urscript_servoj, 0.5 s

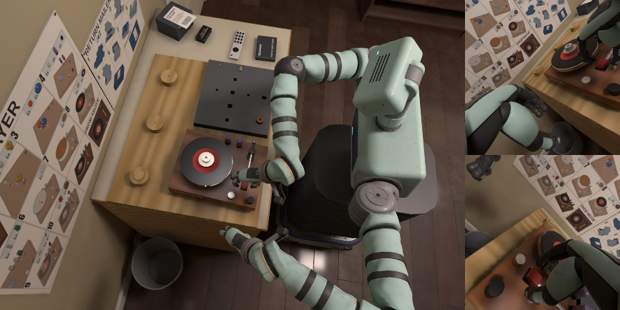R joints 123 7 -80 83 105 -112 144, 453 188 125, 1 0 -100, 100 -7 1, 34, tips 13 16 104, 20 63 105, 6 63 105. L joints 99 118 -82 123 125 -54 21, 457 359 163, -4 -13 -99, -94 33 0, 38, tips 12 -14 104, 18 -64 105, 3 -65 105. Torso joints 146. Base. Camera 488 503 1095, 2 -39 -92, -99 -15 4
servoj([2.1492, 0.1190, -1.4049, 1.4556, 1.8345, -1.9606, 2.5064]) # right
rq_move(147) # right
set_thumb([0.013, 0.016, 0.104]) # right
set_index([0.020, 0.063, 0.105]) # right
set_middle([0.006, 0.063, 0.105]) # right
servoj([1.7251, 2.0639, -1.4331, 2.1407, 2.1832, -0.9467, 0.3745]) # left
rq_move(136) # left
set_thumb([0.012, -0.014, 0.104]) # left
set_index([0.018, -0.064, 0.105]) # left
set_middle([0.003, -0.065, 0.105]) # left
set_torso([0.146])
set_base([0.000, 0.000, 0.0000])

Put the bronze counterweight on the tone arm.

servoj([2.1708, 0.1718, -1.3767, 1.5073, 1.8620, -1.9694, 2.4765]) # right
rq_move(145) # right
set_index([0.020, 0.062, 0.105]) # right
servoj([1.7253, 2.0629, -1.4324, 2.1413, 2.1817, -0.9473, 0.3771]) # left
rq_move(134) # left
set_base([0.000, 0.000, 0.0001])
